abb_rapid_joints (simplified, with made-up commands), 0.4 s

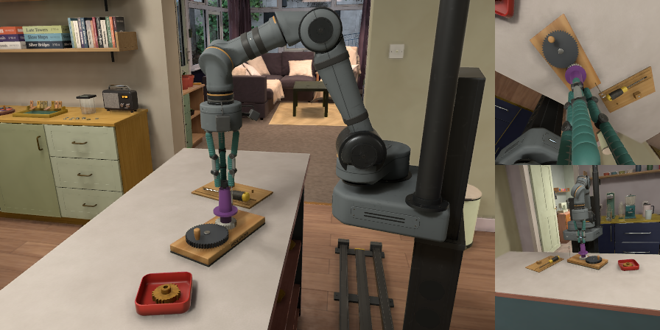R joints -76 58 14 100 -22 78 -97, 413 255 153, 0 0 -100, 100 5 0, 23. Torso joints 704. Base. Camera -56 1077 520, 42 -85 -33, -90 -43 -2
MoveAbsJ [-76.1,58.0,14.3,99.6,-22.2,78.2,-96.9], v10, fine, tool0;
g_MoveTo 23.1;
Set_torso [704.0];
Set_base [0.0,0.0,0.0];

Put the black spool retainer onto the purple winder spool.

MoveAbsJ [-75.9,57.7,14.2,100.2,-22.0,77.6,-99.5], v10, fine, tool0;
g_MoveTo 0.3;
Set_base [0.0,0.2,0.0];
